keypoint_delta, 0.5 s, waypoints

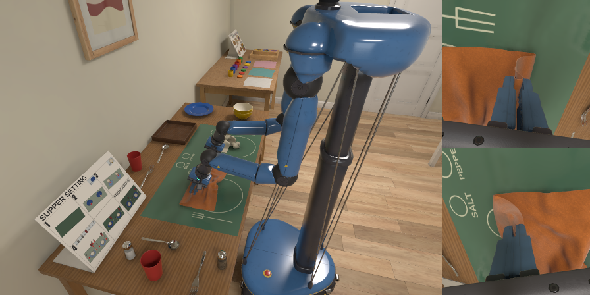R -74 865 1167, -36 93 10, 90 37 -23, 2. L -137 865 909, -36 93 10, -90 -38 23, 10. Base. Camera 1719, 0 56 83, 100 1 0

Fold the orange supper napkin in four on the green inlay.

R530527492518508496510503497 L530527492517508496510502498 B500500500
